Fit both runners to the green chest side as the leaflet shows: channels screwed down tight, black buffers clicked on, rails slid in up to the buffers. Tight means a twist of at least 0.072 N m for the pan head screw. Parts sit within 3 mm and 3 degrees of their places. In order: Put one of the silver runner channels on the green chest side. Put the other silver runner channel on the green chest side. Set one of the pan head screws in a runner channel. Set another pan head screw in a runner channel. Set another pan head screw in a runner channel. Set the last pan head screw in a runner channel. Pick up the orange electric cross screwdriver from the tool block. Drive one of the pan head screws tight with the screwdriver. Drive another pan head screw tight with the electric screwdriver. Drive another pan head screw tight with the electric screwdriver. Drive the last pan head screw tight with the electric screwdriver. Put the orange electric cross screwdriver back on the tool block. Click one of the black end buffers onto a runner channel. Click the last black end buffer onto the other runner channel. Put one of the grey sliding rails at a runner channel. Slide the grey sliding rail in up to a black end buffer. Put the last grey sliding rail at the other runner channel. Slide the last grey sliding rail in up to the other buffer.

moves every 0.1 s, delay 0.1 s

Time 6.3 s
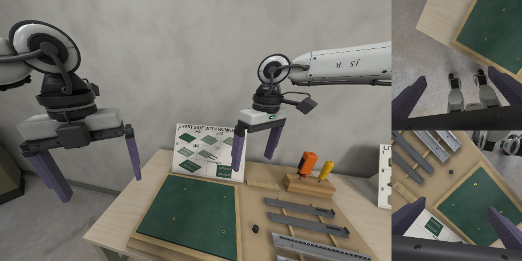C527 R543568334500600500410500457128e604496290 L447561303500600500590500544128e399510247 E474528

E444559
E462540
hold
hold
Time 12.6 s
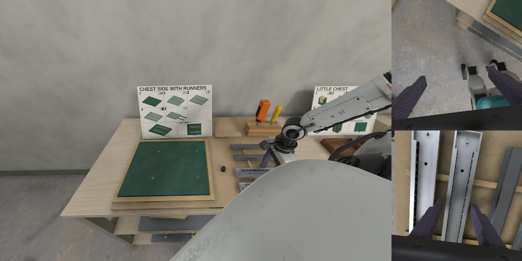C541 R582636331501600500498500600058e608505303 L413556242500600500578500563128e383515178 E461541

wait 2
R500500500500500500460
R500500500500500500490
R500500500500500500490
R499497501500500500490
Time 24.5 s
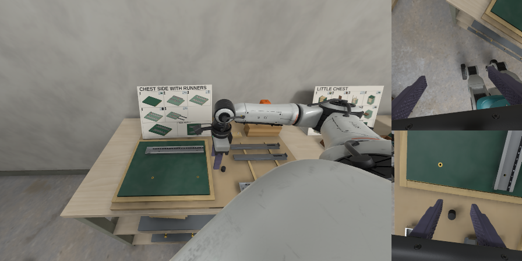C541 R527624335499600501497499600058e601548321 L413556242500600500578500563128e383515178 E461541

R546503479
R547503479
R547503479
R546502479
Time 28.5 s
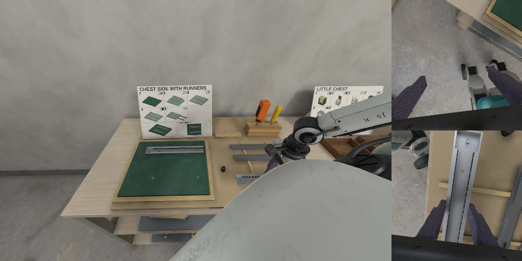C541 R569623318500600500498500600045e614503291 L413556242500600500578500563128e383515178 E461541

R449499509
R447501505
R447501502
R448500501
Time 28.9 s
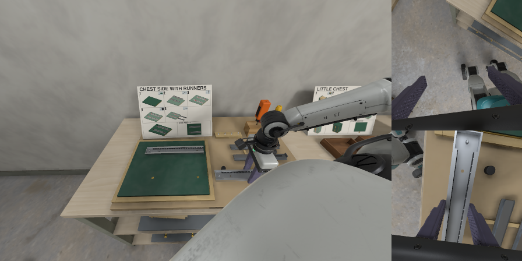C541 R548623321500600500498500600045e613524308 L413556242500600500578500563128e383515178 E461541

R448500501
R448500502500500500500
R448500504e455563529
R448500504e449552524
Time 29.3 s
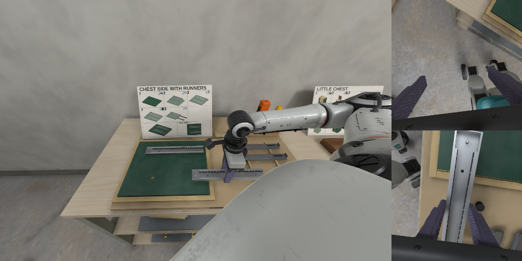C541 R525623321500600499498501600045e597555322 L413556242500600500578500563128e383515178 E461541

R448500504e446542519
R448501504e445532515
R448500504e446523512
R449500504e448510512
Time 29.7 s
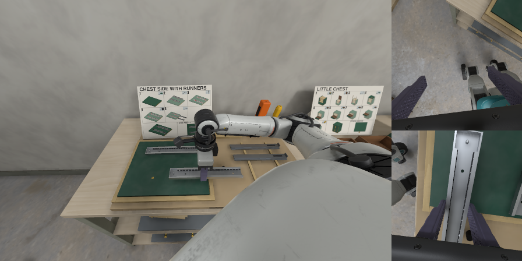C541 R499624324501600499498501600045e572571330 L413556242500600500578500563128e383515178 E461541

R451502503e453503510
R457505503e459504505
R463509501
R469512500
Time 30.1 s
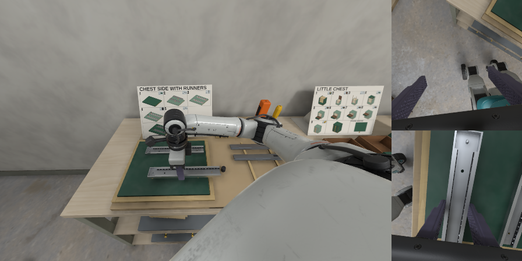C541 R482625325501600500498500600045e553573332 L413556242500600500578500563128e383514178 E461541

R475512500
R483509499
R490505500
R496502500
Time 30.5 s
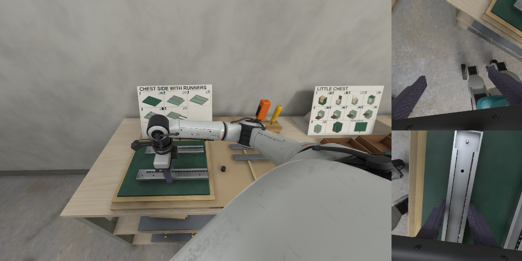C541 R472630325501600500498500600045e545575331 L413556242500600500578500563128e383514178 E461541

R499500500
hold
hold
R501503499
R501507499
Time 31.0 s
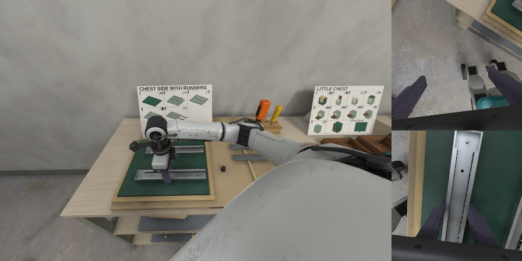C541 R471631324500600500498500600045e545575331 L413556242500600500578500563128e383514178 E461541

R500507499
R500505500
hold
hold
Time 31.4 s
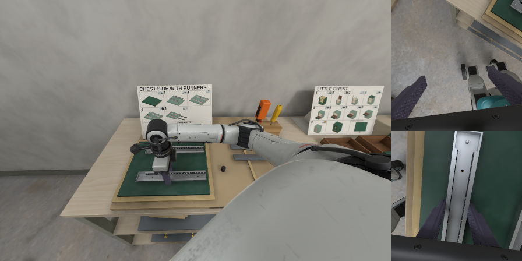C541 R471633324500600500498500600045e545576330 L413556242500600500578500563128e383514178 E461541

hold
R499501499
hold
hold
hold
R500499500
hold
hold
hold
R500500500500500500513
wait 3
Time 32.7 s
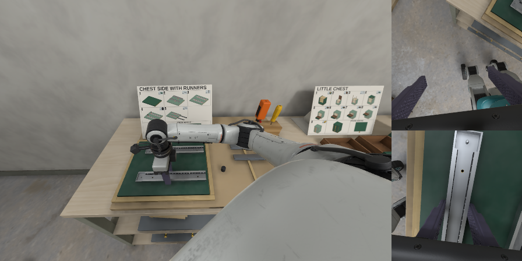C541 R471633324500600500498500600055e545576330 L413556242500600500578500563128e383514178 E461541

hold
hold
R500498500
R499494500
R500487500
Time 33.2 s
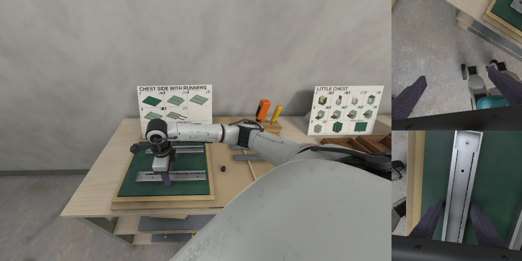C541 R471632324500600500498500600058e545575331 L413556242500600500578500563128e383514178 E461541

R501476501e499486507
R507471506e506478511
R521477516e520480510
R532487525
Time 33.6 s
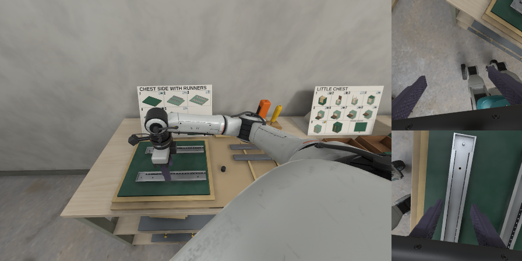C541 R475622328500600500498500600058e549568334 L413556242500600500578500563128e383515178 E461541

R537494530
R539499532
R539501532
R539501532
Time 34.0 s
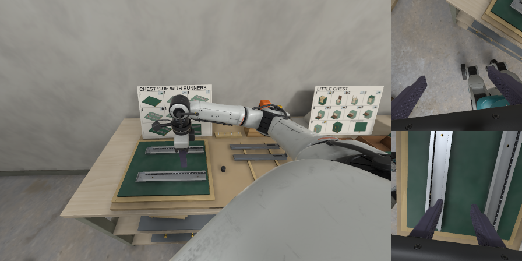C541 R492620342500600500498500600058e566563335 L413556242500600500578500563128e383515178 E461541

R539500532
R540501532
R540500532
R539500532
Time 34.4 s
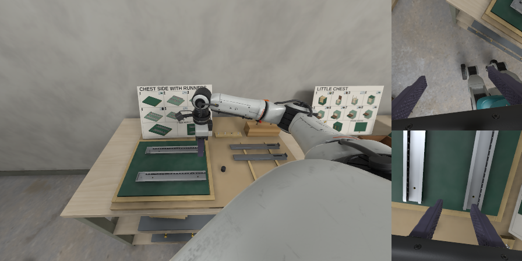C541 R510620356500600500498500600058e581558331 L413556242500600500578500563128e383515178 E461541

R539501532
R539501532
R538500532
R534501534
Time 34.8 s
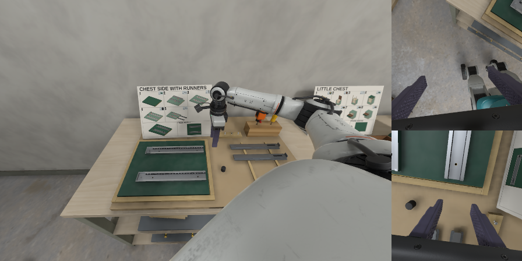C541 R527621370500600499498501600058e589553328 L413556242500600500578500563128e383515178 E461541

R525503538
R514505540
R505506538
R500505532
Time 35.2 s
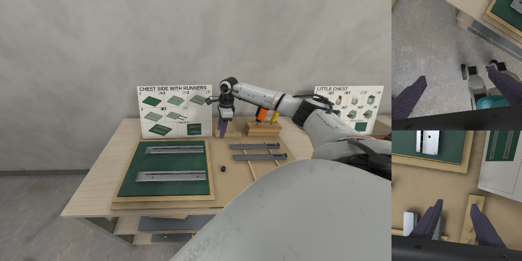C541 R535623387500600499498501600058e584555331 L413556242500600500578500563128e383514178 E461541

R499503522
R499502513
hold
hold
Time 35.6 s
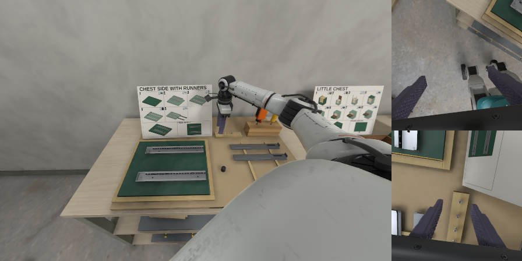C541 R535624394500600499498501600058e578556333 L413556242500600500578500563128e383514178 E461541

hold
R500505502501500500466
R500510503
R500516504
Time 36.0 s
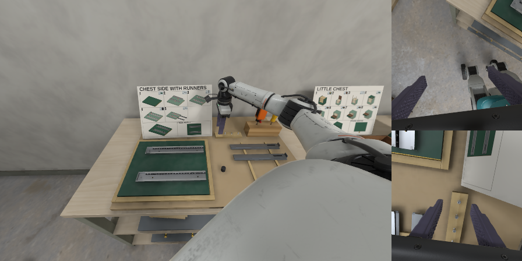C541 R535626395500600500498500600052e578556333 L413556242500600500578500563128e383514178 E461541

R500520504
R500517503
R500511501
R500505500500500500500
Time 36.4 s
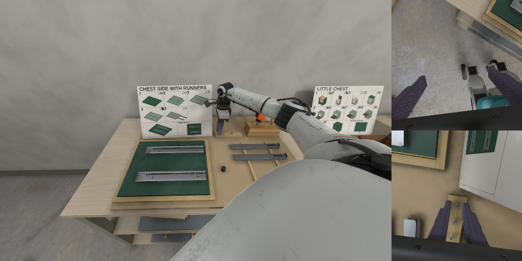C541 R535633396500600500498500600024e576559333 L413556242500600500578500563128e383514178 E461541

hold
hold
R500500500500500500476
hold
hold
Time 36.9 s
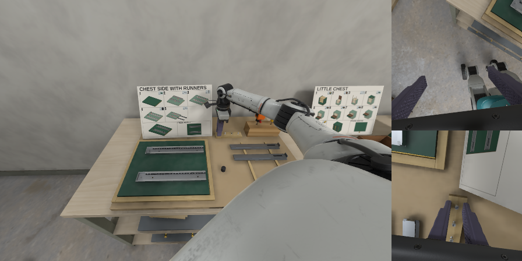C541 R535633396500600500498500600010e576559333 L413556242500600500578500563128e383514178 E461541

hold
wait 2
R500499500
R500494500
R500488499
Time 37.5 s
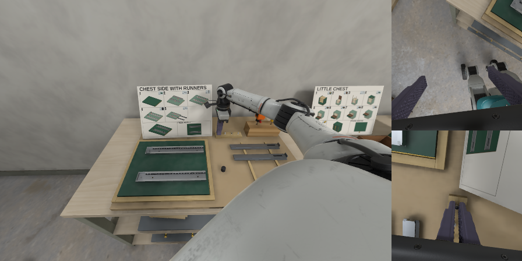C541 R535633396500600500498500600008e576559333 L413556242500600500578500563128e383514178 E461541

R501481491
R500477481
R495481469500497500500
R488488462499493500500
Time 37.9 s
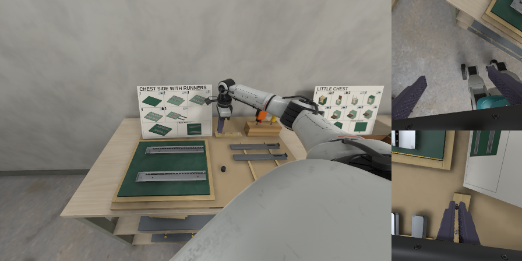C541 R535624390500600501497499600008e584555331 L413556242500600500578500563128e383514178 E461541

R479494470499488500500
R471498483499484500500
R467500490499483500500
R467501493499483500500
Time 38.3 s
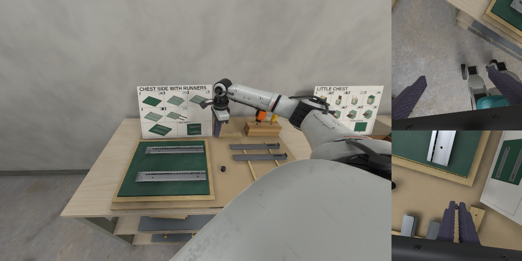C541 R524622379500600501477500597008e582556332 L413556242500600500578500563128e383514178 E461541

R467500494499482500500
R467500493500482500500
R467500493501483501500
R467501493500483501500
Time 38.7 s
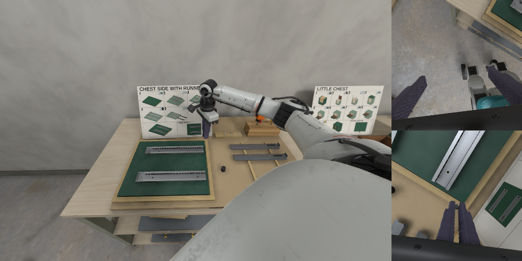C541 R510622375500600500451500587008e571559335 L413556242500600500578500563128e383514178 E461541

R467500494500482500500
R468500494500482500500
R468500493500483500500
R468501493501483500500
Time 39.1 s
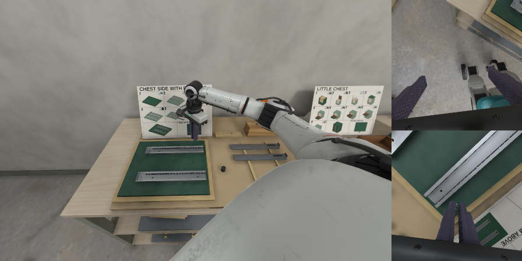C541 R495622373500600500430500571008e559560337 L413556242500600500578500563128e383514178 E461541

R467500494501482500500
R467500493500482501500
R467500493500483501500
R468501493500483500500
